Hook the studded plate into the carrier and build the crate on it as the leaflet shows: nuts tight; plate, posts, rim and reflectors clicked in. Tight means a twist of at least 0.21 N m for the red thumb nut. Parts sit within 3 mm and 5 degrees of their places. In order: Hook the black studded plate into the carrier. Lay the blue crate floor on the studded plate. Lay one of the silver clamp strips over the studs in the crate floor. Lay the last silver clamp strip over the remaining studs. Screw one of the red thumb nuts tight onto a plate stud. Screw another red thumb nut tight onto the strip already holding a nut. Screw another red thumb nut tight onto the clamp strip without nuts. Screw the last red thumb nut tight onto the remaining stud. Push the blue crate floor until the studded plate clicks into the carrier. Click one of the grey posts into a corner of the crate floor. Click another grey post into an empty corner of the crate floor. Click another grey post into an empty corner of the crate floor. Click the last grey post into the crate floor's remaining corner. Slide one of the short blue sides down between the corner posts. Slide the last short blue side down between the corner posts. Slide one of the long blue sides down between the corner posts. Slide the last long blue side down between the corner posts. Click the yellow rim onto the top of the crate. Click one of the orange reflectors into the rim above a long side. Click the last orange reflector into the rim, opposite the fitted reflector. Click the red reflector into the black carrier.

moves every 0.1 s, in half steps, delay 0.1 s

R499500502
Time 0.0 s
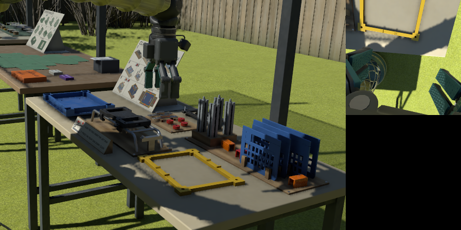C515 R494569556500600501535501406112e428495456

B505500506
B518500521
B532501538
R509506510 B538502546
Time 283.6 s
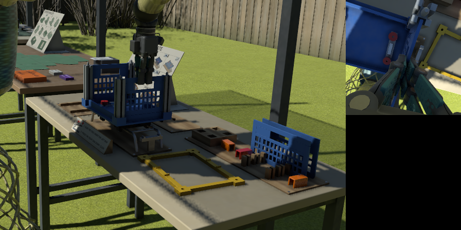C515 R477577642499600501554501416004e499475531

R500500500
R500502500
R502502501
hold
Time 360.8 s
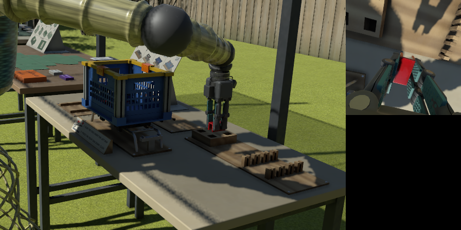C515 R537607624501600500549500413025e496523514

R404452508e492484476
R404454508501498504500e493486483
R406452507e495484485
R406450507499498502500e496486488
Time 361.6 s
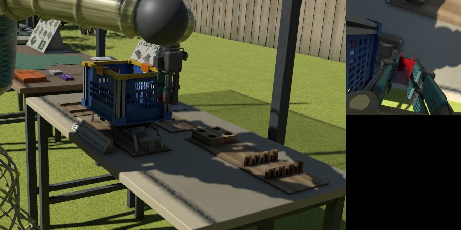C515 R495586627500600500551500414025e494516507

R461562503e501528509
R482594502501498503500e499542510
R495600502e497542508
R497600501e498538506
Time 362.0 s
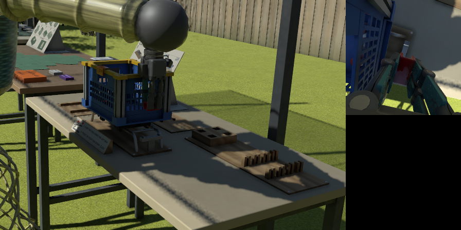C515 R485596627499600500553500415025e494521509

R497588501500498500500e499536510
R500552500
R500516500
hold
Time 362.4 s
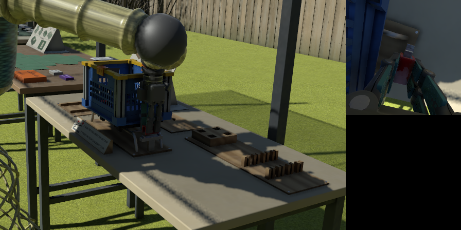C515 R485614627498600500554501416025e494528511

hold
R500502500501502498500
R503504499
R503506499
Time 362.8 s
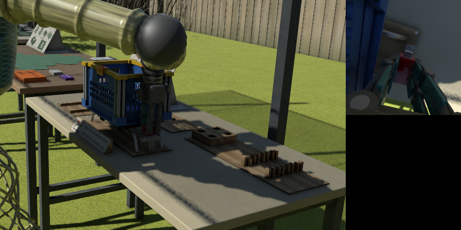C515 R485615627499600500553501415025e493528510

R501510498
R500518500
R500522500
R499520502
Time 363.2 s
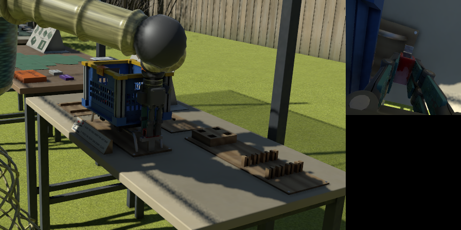C515 R485617627499600500553501415025e493529510

R499516502
R499510502
R498508499
R498508499
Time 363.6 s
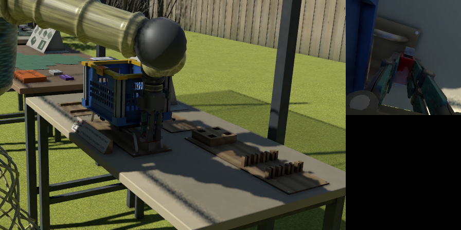C515 R485621627499600500553501415025e493531511

R500508500
R498508499e498508499
R498510499e496514499
R498514499e498510499
